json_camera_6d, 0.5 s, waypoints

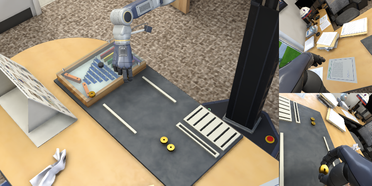R -46 -70 1490, 4 66 75, 0 75 -66, 19, tips 15 30 124, 24 63 125, 6 64 126, -10 43 56, -22 41 51. L 527 9 989, 4 65 76, 58 -64 51, 96, tips 15 12 123, 21 -106 124, 4 -106 125, -13 -107 122, -28 -104 102. Base. Camera 1189, -4 -65 -76
{"right": {"position": [-0.046, -0.070, 1.490], "rotation": [0.999, -0.026, -0.028, 0.002, 0.753, -0.658], "gripper": 0.019, "thumb": [0.015, 0.030, 0.124], "index": [0.024, 0.063, 0.125], "middle": [0.006, 0.064, 0.126], "ring": [-0.010, 0.043, 0.056], "little": [-0.022, 0.041, 0.051]}, "left": {"position": [0.527, 0.009, 0.989], "rotation": [-0.816, -0.418, 0.399, 0.577, -0.636, 0.513], "gripper": 0.096, "thumb": [0.015, 0.012, 0.123], "index": [0.021, -0.106, 0.124], "middle": [0.004, -0.106, 0.125], "ring": [-0.013, -0.107, 0.122], "little": [-0.028, -0.104, 0.102]}, "base": [0.000, 0.000, 0.000]}

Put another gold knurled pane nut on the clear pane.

{"right": {"position": [-0.110, -0.206, 1.611], "rotation": [0.989, -0.136, 0.062, 0.143, 0.745, -0.651], "gripper": 0.004, "thumb": [0.016, 0.048, 0.118], "index": [0.023, 0.055, 0.123], "middle": [0.006, 0.054, 0.122], "ring": [-0.010, 0.044, 0.056], "little": [-0.021, 0.041, 0.052]}, "left": {"position": [0.527, 0.009, 0.989], "rotation": [-0.816, -0.418, 0.399, 0.576, -0.637, 0.512], "gripper": 0.096, "thumb": [0.015, 0.012, 0.123], "index": [0.021, -0.106, 0.124], "middle": [0.004, -0.106, 0.125], "ring": [-0.013, -0.107, 0.122], "little": [-0.028, -0.104, 0.102]}, "base": [0.000, 0.000, 0.000]}
